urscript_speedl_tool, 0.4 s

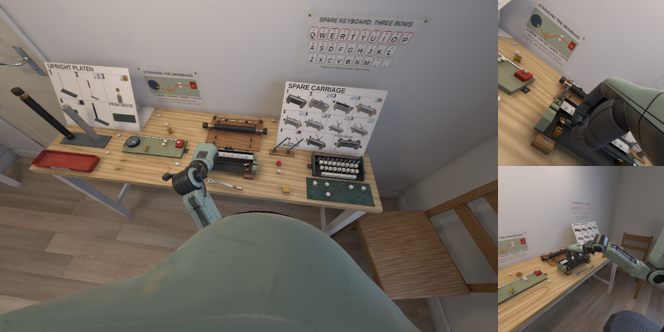R -174 674 463, 5 94 34, 13 -34 93, 5, tips 20 43 148, 31 67 150, 9 67 150, -14 51 67. Base. Camera 758, 0 84 54, 100 0 0

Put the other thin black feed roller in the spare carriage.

speedl(in_tool([0.000, -0.015, 0.031, 0.00, 0.00, 0.00]), a=5)
rq_move(255)
set_thumb([-0.002, -0.012, 0.005])
set_index([-0.001, 0.004, 0.001])
set_middle([0.000, 0.003, 0.003])
set_ring([0.000, 0.000, 0.000])
set_base([0.000, 0.000, 0.000])
